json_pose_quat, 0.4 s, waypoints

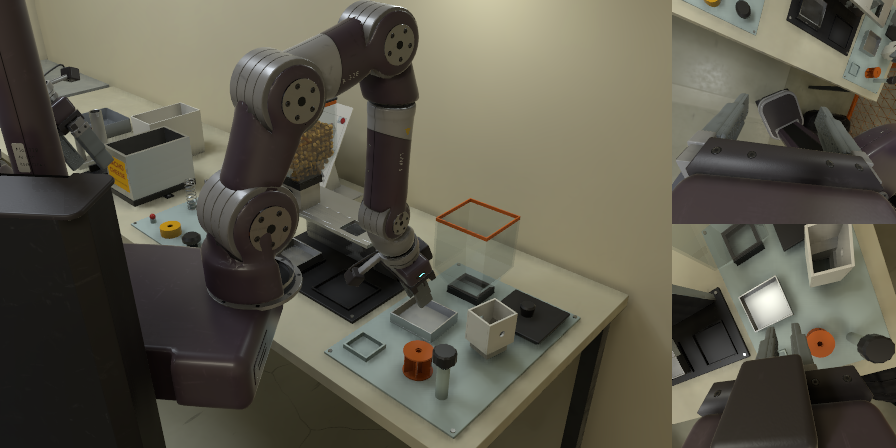R 305 -418 126, 36 -27 -89, -78 -62 -12, 22. L 368 190 338, 17 -40 -90, -49 -83 27, 94. Base. Camera -637 -394 792, 87 11 -49, 12 -99 -2
{"right": {"position": [0.305, -0.418, 0.126], "rotation": [0.044, 0.870, -0.436, 0.227], "gripper": 0.022}, "left": {"position": [0.368, 0.190, 0.338], "rotation": [0.177, 0.946, -0.234, 0.136], "gripper": 0.094}, "base": [0.000, 0.000, 0.000]}

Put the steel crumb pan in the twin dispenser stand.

{"right": {"position": [0.326, -0.448, 0.059], "rotation": [0.080, 0.918, -0.300, 0.247]}}
